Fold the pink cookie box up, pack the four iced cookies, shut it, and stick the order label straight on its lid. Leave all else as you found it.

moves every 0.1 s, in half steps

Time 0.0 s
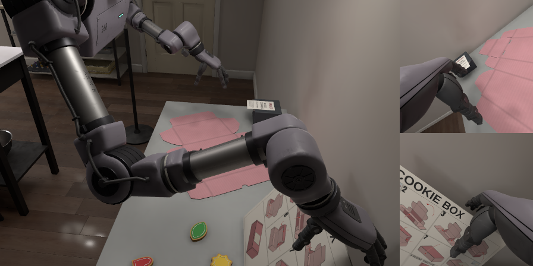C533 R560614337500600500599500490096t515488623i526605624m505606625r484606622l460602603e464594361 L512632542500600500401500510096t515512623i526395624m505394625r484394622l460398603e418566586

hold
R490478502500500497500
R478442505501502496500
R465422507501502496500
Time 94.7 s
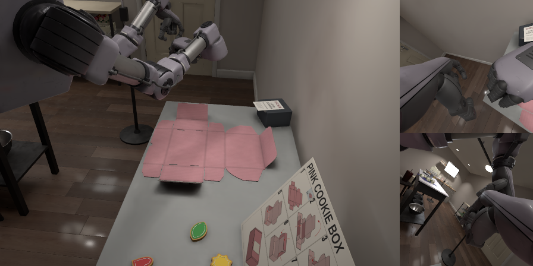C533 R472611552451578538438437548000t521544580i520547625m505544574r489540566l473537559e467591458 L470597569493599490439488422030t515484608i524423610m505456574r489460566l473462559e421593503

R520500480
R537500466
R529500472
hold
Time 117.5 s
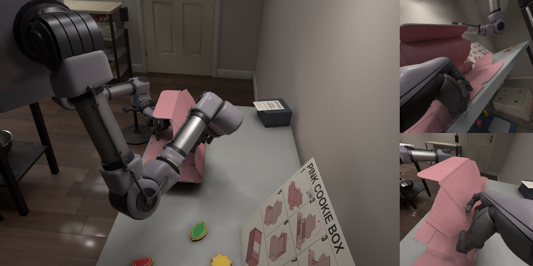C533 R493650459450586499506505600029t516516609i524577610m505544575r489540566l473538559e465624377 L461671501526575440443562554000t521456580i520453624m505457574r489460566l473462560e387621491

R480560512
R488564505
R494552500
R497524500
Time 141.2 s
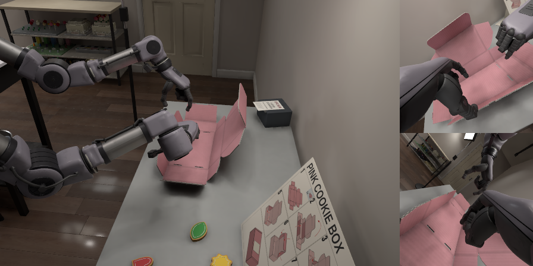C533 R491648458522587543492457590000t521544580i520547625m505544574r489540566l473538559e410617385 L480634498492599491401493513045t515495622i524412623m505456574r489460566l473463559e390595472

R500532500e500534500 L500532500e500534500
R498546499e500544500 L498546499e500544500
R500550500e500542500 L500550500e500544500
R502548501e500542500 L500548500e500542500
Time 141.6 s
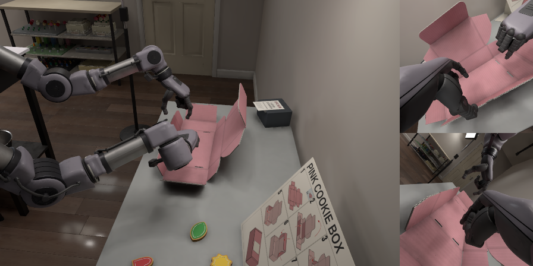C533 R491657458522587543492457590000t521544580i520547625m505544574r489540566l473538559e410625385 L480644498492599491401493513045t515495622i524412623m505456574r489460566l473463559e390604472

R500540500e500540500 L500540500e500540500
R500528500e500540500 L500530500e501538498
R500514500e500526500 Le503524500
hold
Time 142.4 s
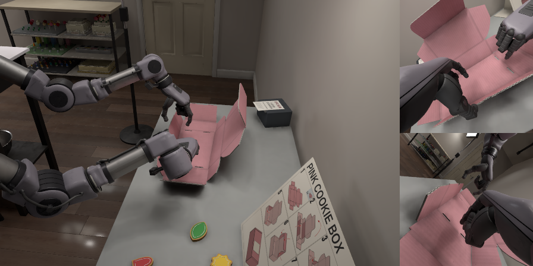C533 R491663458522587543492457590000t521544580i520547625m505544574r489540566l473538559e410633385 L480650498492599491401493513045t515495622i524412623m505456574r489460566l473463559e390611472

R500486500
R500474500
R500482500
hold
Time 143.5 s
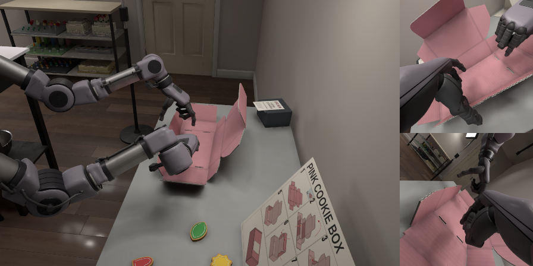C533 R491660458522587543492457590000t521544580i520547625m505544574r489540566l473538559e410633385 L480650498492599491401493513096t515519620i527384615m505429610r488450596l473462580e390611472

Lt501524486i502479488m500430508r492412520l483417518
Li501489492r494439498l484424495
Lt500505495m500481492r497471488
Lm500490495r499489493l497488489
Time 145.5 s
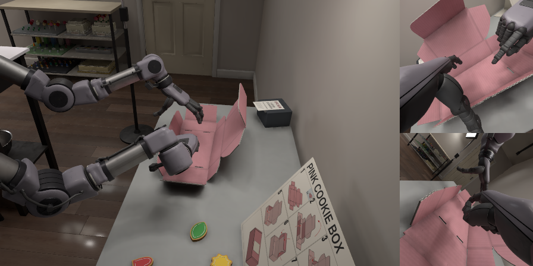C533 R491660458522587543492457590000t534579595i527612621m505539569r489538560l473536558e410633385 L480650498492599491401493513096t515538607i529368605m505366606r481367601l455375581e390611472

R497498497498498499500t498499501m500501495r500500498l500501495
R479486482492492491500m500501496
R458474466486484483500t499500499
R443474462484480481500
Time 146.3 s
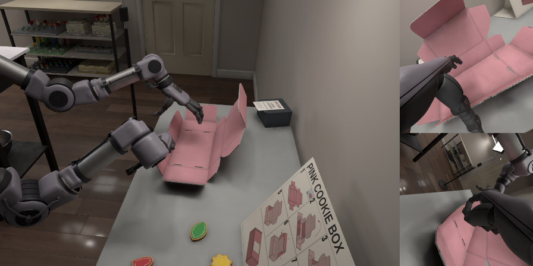C533 R473654445533588533465478591000t532578595i526610621m505540564r489538559l473536554e397639383 L480650498492599491401493513096t515538607i529368605m505366606r481367601l455375581e390611472

R458516469485486487500
R461526472483488486500
R467532474482488484500
R473534479483490486500
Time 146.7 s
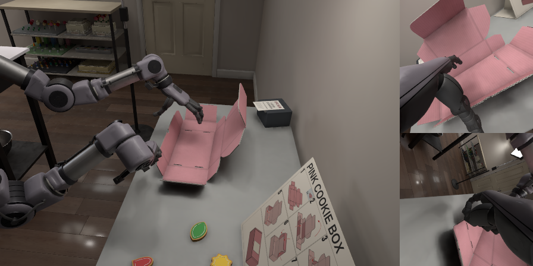C533 R466660438541587526455494589000t532578595i526610621m505540564r489538559l473536554e388641384 L480650498492599491401493513096t515538607i529368605m505366606r481367601l455375581e390611472

R480530486489492488500
R488518492492494493500
R497506497497498497500
hold
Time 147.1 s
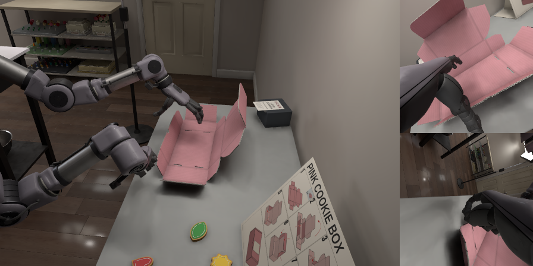C533 R464663437544587524452500588000t532578595i526610621m505540564r489538559l473536554e383642385 L480650498492599491401493513096t515538607i529368605m505366606r481367601l455375581e390611472

hold
L498518490i500503502m500503502r500502502l500502503
L496536480t500497502i499506505m500506505r501505505l501505506
L495552485t500493505i499509508m500509508r501508508l502507509
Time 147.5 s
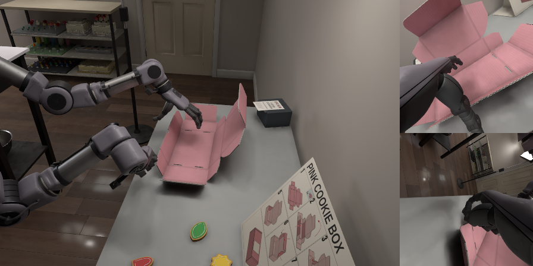C533 R464663437544587524452500588000t532578595i526610621m505540564r489538559l473536554e383642385 L480655496492599491401493513096t515536608i529372608m505370609r481370605l456378586e389613470

L498558496t500492508i499510509m500510509r501510509l502508509
L500558503t500489509i499511509m500511509r501511509l502509509
L499558502t500489506i499511508m500511508r501511508l502510509
L496548499500500500500t500489505i499511507m500511507r501511507l502510508
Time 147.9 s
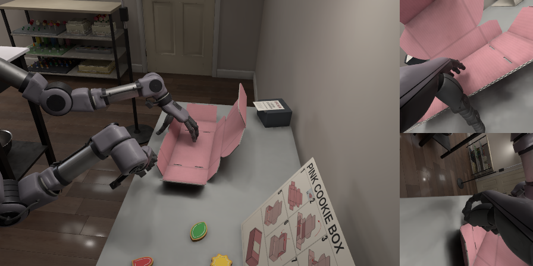C533 R464663437544587524452500588000t532578595i526610621m505540564r489538559l473536554e383642385 L479668496492599491401493513096t515524617i527385619m505384620r483384616l458389597e388614471

L494536498t500492504i499510506m500511506r501511506l502510507
L496520499t500501500m500506503r501505503l501505503
Lt500511494i499505503m500505503r500505503l501504502
R498500499 Lt499507497m500501500
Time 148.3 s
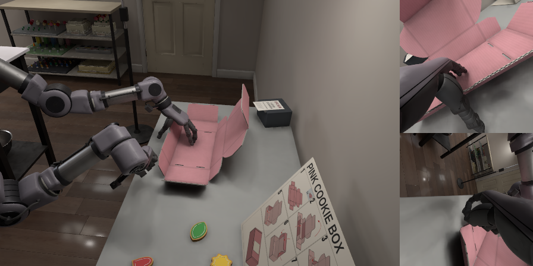C533 R464663437544587524452500588000t532578595i526610621m505540564r489538559l473536554e383642385 L480669496494599491401496513096t515524617i526394624m505389623r484392621l460398602e387616470

Lt500497501i500505502m500503501l500501501
Lt500493503i500504501m500504501
hold
Lt500495501m500507503
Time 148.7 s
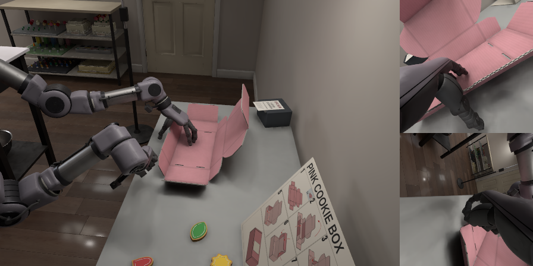C533 R464663437544587524452500588000t532578595i526610621m505540564r489538559l473536554e383642385 L480670496495599491401496513096t515519620i525399626m505389622r484393622l460398603e387616470

R506502500 Lt500493501
R528508498 L493512499
R549512498
R551512496
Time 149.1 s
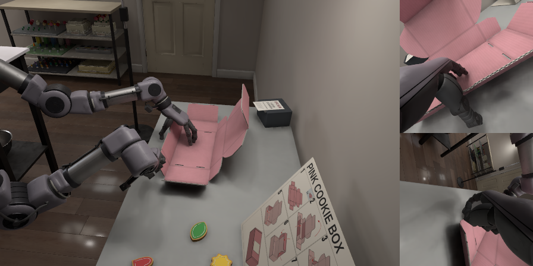C533 R472665437544587524452500588000t532578595i526610621m505540564r489538559l473536554e389641382 L480669496495599491401496513096t515513620i525399626m505390623r484394622l460398603e387616470

R542508494
R538496493
R544486495
R547484498
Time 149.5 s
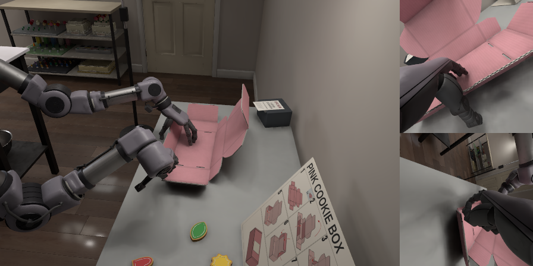C533 R481664436544587524452500588000t532578595i527610621m505540564r489538559l473536554e399639380 L480669496495599491401496513096t515513621i525399626m505390624r484394622l460398603e387616470

R546486502
R541488511499500504500i500499501
R540488518495500509500
R535488527489500519500i500498501
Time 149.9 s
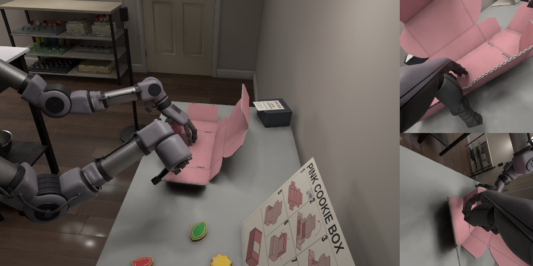C533 R491661438539590521452500588000t532578595i527611621m505540564r489538559l473536554e410634382 L480669496495599491401496513096t515513621i525399626m505390623r484394622l460398603e387616470

R525490532485500527500
R518490537486502525500
R513492540490502521500
R505492546
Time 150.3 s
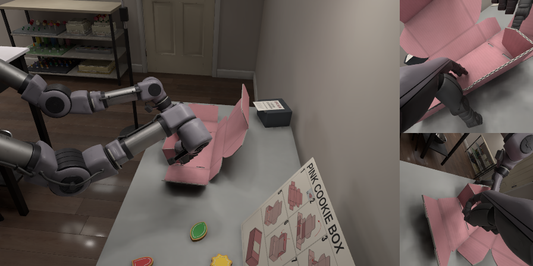C533 R494659446523597513452500588000t532578595i526609622m505540564r489538559l473536554e423622392 L480669496495599491401496513096t515513621i525399626m505391624r484394622l460398603e387616470

R497494547497500503500
R487500549i500501500
R481506547i500502499
R474512543
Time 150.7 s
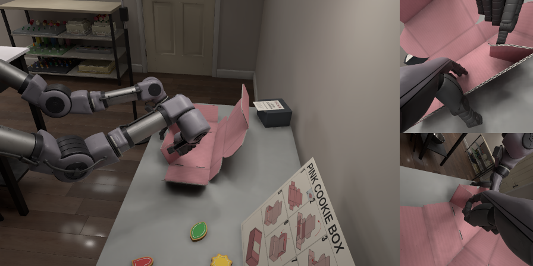C533 R492659457523597512452500588000t532578595i526608622m505540564r489538559l473536554e423618400 L480669496495599491401496513096t515513621i525399626m505391624r484394622l460398603e387616470

R470514535
R479510521i500503499 Li500504501m500508502r501506500l501505503
Li500500501m500506502r500500499l500499500
Ri500503499 Lr500498500l500499499
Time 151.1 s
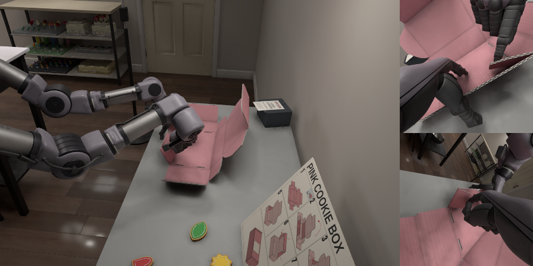C533 R489661461523597512452500588000t532578595i526610621m505540564r489538559l473536554e419618403 L480669496495599491401496513096t515513621i525400626m505391624r484396622l461400604e387616470

Lt500501500i500502500m500508502r501506500l501504502
hold
Li500502500
R496502499
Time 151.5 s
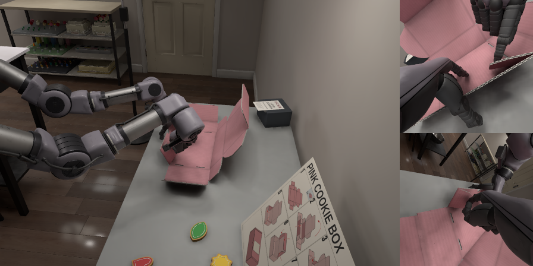C533 R489661461523597512452500588000t532578595i526610621m505540564r489538559l473536554e419618403 L480669496495599491401496513096t515514620i525407628m505391624r485403622l462404606e387616470

R494502498
hold
hold
R498502496i500501500
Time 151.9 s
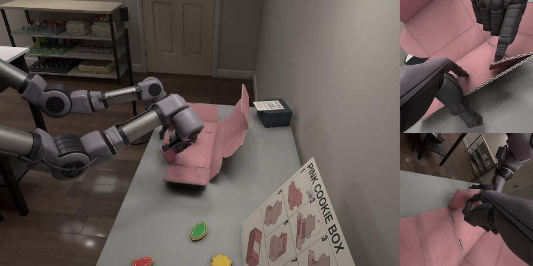C533 R488661460523597512452500588000t532578595i527611621m505540564r489538559l473536554e419619403 L480669496495599491401496513096t515514620i525407628m505391623r485403622l462404606e387616470

R508498478
R520494459
R524492450
R520492449
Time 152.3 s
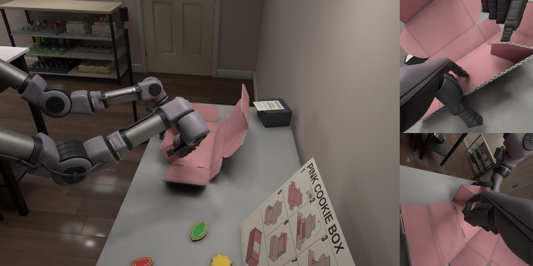C533 R492660453523597512452500588000t532578595i527612621m505540564r489538559l473536554e422619398 L480669496495599491401496513096t515514620i525407628m505391624r485403622l462404606e387616470

R510498445501500498500i500499500
R497508445503500497500
R485512453508500488500i500499500 Lm500507502
R477512465512500476500
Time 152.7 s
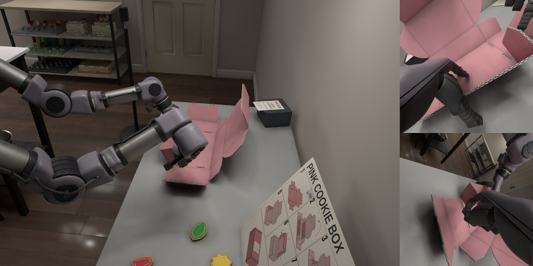C533 R493660441530594516452500588000t532578595i526610621m505540564r489538559l473536554e420626389 L480669496495599491401496513096t515514620i525407628m505391624r485403622l462404606e387616470

R475512471513500472500
R482510469516500472500 Lt500499500
R523500467515500479500 Li501492498m500506502r499491500l499494497
R565492464513500485500
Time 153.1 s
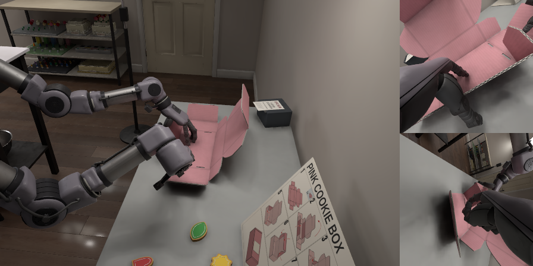C533 R495661435546585526452499588000t532578595i526610621m505540564r489538559l473536554e411634379 L480669496495599491401496513096t515513620i525405627m505390623r484398622l461401605e387616470

R582488462513498490500 Ll499495497
R578492459515498495500 Lt500499501
R557496462513500498500 Lr500499500
R525500480
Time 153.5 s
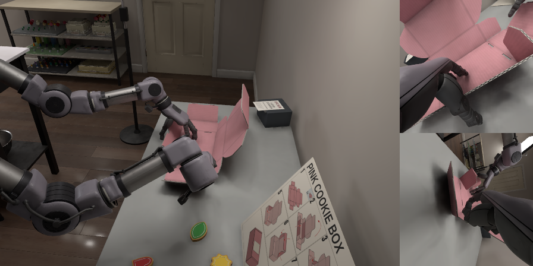C533 R510659428549580534452493587000t532578595i526610621m505540564r489538559l473536554e424628369 L480669496495599491401496513096t516513621i525402627m505391624r484394622l461401605e387616470

hold
Li500502500m500508502r501509500l501503502
Li500498499m500506502r500500499l499496498
L498502499500500500500r500498500l499496498
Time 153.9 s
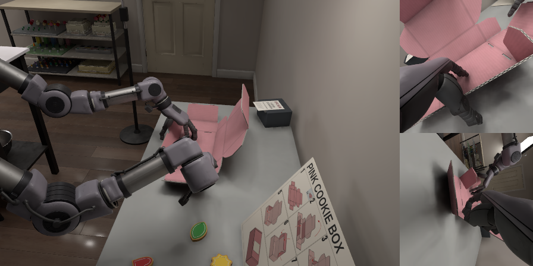C533 R510659428549580534452492587000t532578595i526610621m505540564r489538559l473536554e424628369 L480669496495599491401497514096t516512621i525405627m505391624r484397622l461400605e387616470

hold
hold
hold
L497502500
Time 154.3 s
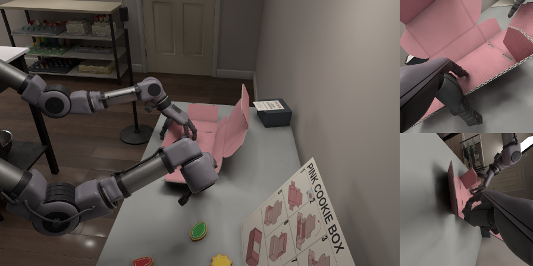C533 R510659427549580534452492587000t532578595i526610621m505540564r489538559l473536554e424628369 L480669496496600491401497514096t516512621i525404627m505394625r484394622l460398603e386616470

hold
R493500505 L493506499499500507500
R488498511497500500500 L490512499499500510500
R510500495500500500500 L487514500499500510500
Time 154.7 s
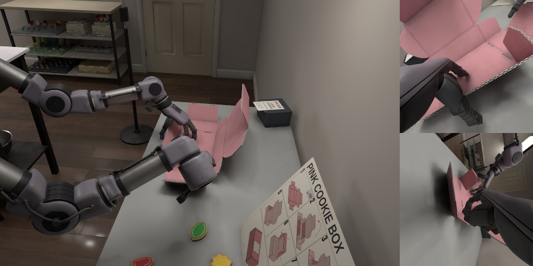C533 R509658429549580534452493587000t532578595i526610621m505540564r489538559l473536554e423628370 L480669496494599491401495514096t516512621i525404627m505392624r484394622l460398603e387616471

R524504481506498500500
R518502482 L491514498499498507500
hold
hold
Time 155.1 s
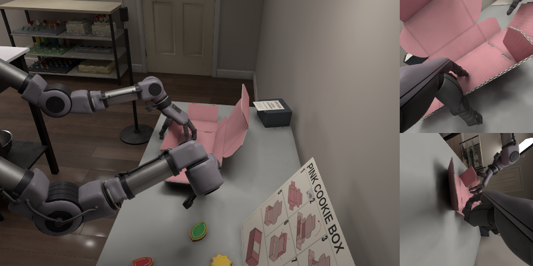C533 R512659426549579536451491587000t532578595i526610621m505540564r489538559l473536554e426626367 L480669496494599491401495513096t516512621i525404627m505391624r484394622l460398603e387616470

hold
hold
L498502499500500500500
hold
hold
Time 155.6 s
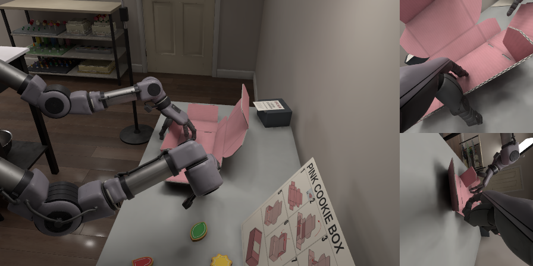C533 R512659426549580536451491587000t532578595i526610621m505540564r489538559l473536554e426626368 L480669496495599491401497513096t516512621i525404627m505393625r484394622l460398603e386616470

hold
L497502500
R490500505 L494504500499500504500
R477498517494502500500 L492512501499500507500
